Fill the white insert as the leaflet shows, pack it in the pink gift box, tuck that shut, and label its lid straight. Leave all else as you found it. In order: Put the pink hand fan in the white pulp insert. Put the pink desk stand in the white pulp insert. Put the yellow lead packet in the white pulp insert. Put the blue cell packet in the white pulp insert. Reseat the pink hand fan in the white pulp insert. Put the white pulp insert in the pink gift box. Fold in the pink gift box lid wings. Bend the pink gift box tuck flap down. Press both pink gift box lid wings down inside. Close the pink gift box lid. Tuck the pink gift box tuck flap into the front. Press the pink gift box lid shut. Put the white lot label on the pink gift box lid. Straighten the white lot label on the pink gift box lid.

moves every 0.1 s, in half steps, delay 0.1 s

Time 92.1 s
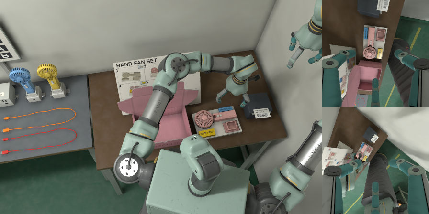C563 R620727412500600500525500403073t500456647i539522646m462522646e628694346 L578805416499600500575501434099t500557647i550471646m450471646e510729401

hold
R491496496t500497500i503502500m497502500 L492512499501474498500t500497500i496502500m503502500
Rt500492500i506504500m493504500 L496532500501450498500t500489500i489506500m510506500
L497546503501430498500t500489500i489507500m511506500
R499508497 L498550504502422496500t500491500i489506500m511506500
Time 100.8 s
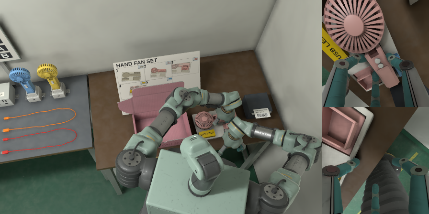C563 R583873384500600500520500402086t500451647i545526646m455526646e638789349 L577868419498600508480492598048t500536653i527486646m474486647e517777395

Rt500495500
hold
Rt500494500
R498496504t500493500 L498498488
L499498487
Rt500492499
hold
Rt500491500
Rt500490500
Rt500489500
R498496506t500489500
hold
R498492506t500488500 L500492489
R498488506 L500484489
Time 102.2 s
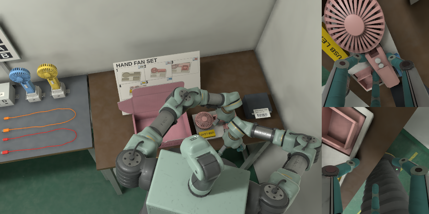C563 R583873384500600499520499402086t500450646i545526646m455526646e638789349 L577868419498600508480492598048t500537653i527487646m474486647e517777395

R498484506t500487500 L500480489
R497482507 L500478489
R497478507t500487500 L500476489
R498472506 L500472489
R498466506 L500466489
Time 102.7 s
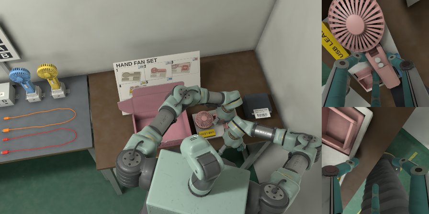C563 R583870384500600499520499402087t500449647i545526646m455526646e639787349 L577865419498600508480492598049t500538653i528488646m474487646e516775397

R497462507 L500462489i497495500m500496500
R497460507 L500458489i496493500m499494500
R495460507t500488499 L500460489i494491500m499493501
R498470499t500499500 L497468497i495499499m499500500
Rt500508500 Li497510499m501509500
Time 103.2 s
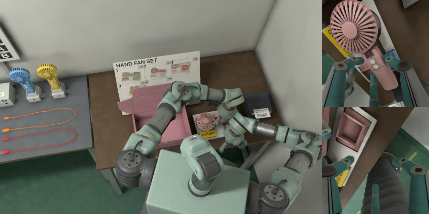C563 R583864385500600500520500402095t500438646i544526646m455526646e640784350 L577859418499600507480493598050t500527652i524474647m472476647e515770399

Rt500510500 Li496516498m504516499
Rt500507500
Li503512499m502509499
Li502513498m504510497
R501498492 L497498501497500501500i501513497m504512496
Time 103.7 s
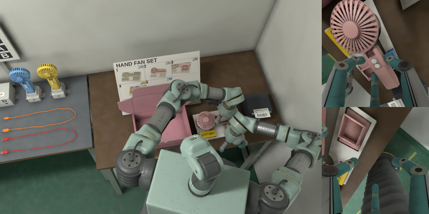C563 R583863385500600500520500402088t500447646i544526646m455526646e641783350 L577858418499600507480493598049t500532653i526480647m473481647e515770399

R509502482 L498504506494502504500i499514496m503515496
R518504473500502500500 L498510510488504508500i497515496m504516496
R523506466 L500514511485506509500i496516496m504516496
R518504471 L499516513483506510500
R511502479 L499516513484506508500
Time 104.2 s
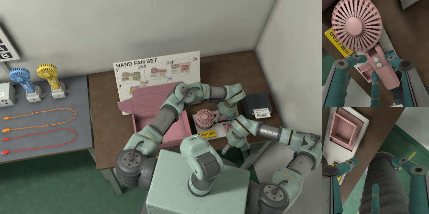C563 R587864380500600500519500402088t500448647i544526646m455526646e644783346 L577860420494600499482500598047t500536653i526486645m475486645e521773395

L496512509486504507500
hold
hold
hold
hold
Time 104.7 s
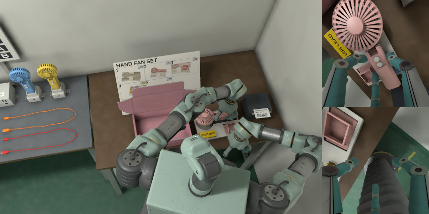C563 R587864379500600500519500402088t500448647i544526646m455526646e645784345 L578863421491599493484506599047t500537653i526486645m475486645e528777388

hold
hold
hold
L494494493
L492494492
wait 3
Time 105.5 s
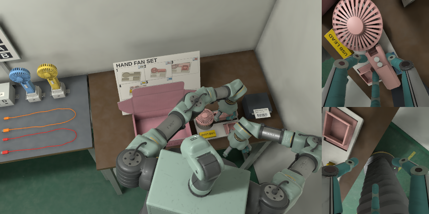C563 R587864379500600500519500402088t500448647i544526646m455526646e645783345 L577863421491599493484506599047t500537653i526486645m475486645e527777389

hold
L498498488507496503500
L501500481516492504500
L501504481516492504500
L499508487
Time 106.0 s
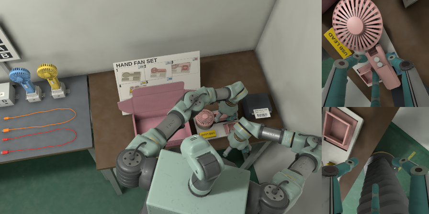C563 R587864379500600500519500402088t500448647i544526646m455526646e645783345 L578863419489599498481500598047t500537653i526487645m475486645e526776390

L497512492
L496514494
L495514496
L495514496
L495510496
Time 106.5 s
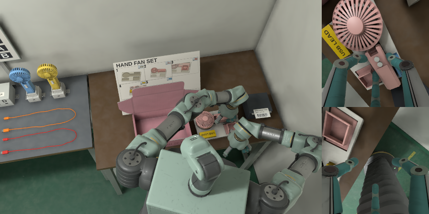C563 R587864379500600500519500402088t500448647i544526646m455526646e645783345 L578867419489599500480498598047t500537653i526487645m475486645e528778388

hold
hold
hold
hold
Lt500514498i500497502m499497502
Lt500511498i498496503m498496503
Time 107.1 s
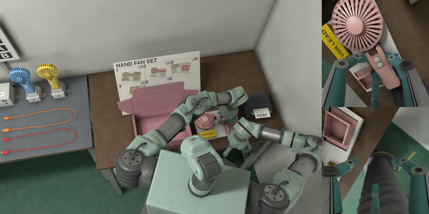C563 R587864379500600500519500402088t500448647i544526646m455526646e645783345 L578868419489599500480498598047t500537653i526487645m475486645e528779387

Lt500509497i497495503m499495503
L495498496t500511497i499497501m499497501
Lt500510496i501501499m501501499
Lt500506498i502503499m501503498
L495496496m501504497
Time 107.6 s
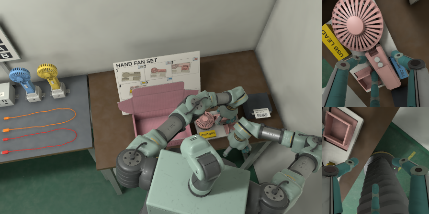C563 R587864379500600500519500402088t500448647i544526646m455526646e645783345 L578868419489599500480498598061t500555648i525483648m474483648e528779387

Lt500496500i501501499m500502499
Lt500494499
Lt500495499m499499501
Lm500499501
hold
Lt500499500
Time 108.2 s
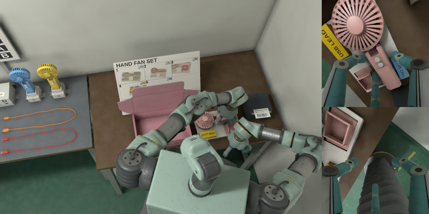C563 R587864379500600500519500402088t500448647i544526646m455526646e645783345 L578868419489599500480498598057t500549647i526485646m474485647e528779387

hold
R497506503 L494496498502500496500t500498500
R496522509 L493498495504500491500
R497536514 L492498494506502485500
R497540514 L492498494508502482500
R495534511 L492496494506502485500
R496526505
